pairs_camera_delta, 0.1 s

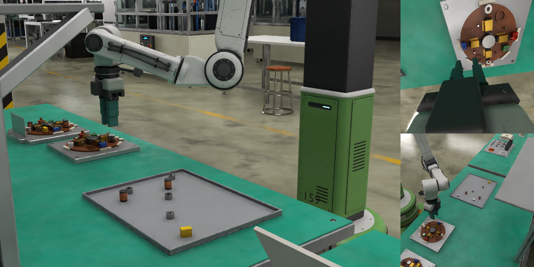R -253 -35 1423, 0 97 25, -61 -20 77, 26. Base. Camera 411, -1 -97 -25

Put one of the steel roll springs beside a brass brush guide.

position x=+21 y=+7 z=-28 rotation rx=-0.3 ry=+0.0 rz=-0.2 | base forward=+0 left=+0 turn_left=+0.0
